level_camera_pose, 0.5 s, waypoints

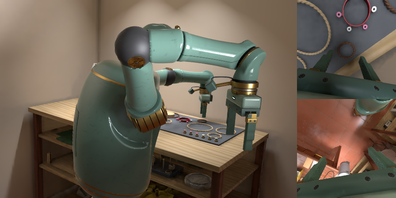R 250 287 857, 0 100 0, -13 0 99, 110. L 341 508 1926, 0 100 0, 2 0 100, 69. Base. Camera 565, 1 22 98, 100 -5 0
R563572464500600500487500599110 L585627732500600500502500600069 B500500500

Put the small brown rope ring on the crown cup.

L585636732
